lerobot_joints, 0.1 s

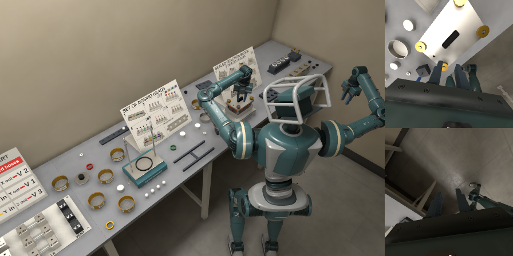R joints 103 71 -87 77 91 -106 85, 455 -504 1022, 0 0 -100, -98 -20 0, 33. L joints 98 31 -84 87 -84 99 -139, 501 129 1004, 1 -1 -100, -28 -96 1, 30. Torso joints 343. Base. Camera -837 471 2094, 71 -2 -71, -2 -100 0
{"right_j1.pos": 103.0, "right_j2.pos": 71.1, "right_j3.pos": -86.6, "right_j4.pos": 77.3, "right_j5.pos": 90.6, "right_j6.pos": -106.1, "right_j7.pos": 84.7, "right_grip.pos": 30, "left_j1.pos": 97.8, "left_j2.pos": 30.6, "left_j3.pos": -84.2, "left_j4.pos": 87.4, "left_j5.pos": -84.0, "left_j6.pos": 99.1, "left_j7.pos": -138.7, "left_grip.pos": 27, "t1.pos": 342.7, "forward.pos": 0.0, "left.pos": 0.0, "turn_left.pos": 0.0}

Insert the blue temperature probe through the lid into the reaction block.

{"right_j1.pos": 103.0, "right_j2.pos": 71.1, "right_j3.pos": -86.6, "right_j4.pos": 77.3, "right_j5.pos": 90.6, "right_j6.pos": -106.0, "right_j7.pos": 84.8, "right_grip.pos": 30, "left_j1.pos": 97.6, "left_j2.pos": 40.7, "left_j3.pos": -83.1, "left_j4.pos": 98.7, "left_j5.pos": -82.4, "left_j6.pos": 100.0, "left_j7.pos": -134.0, "left_grip.pos": 27, "t1.pos": 342.7, "forward.pos": -0.2, "left.pos": 0.0, "turn_left.pos": 0.0}
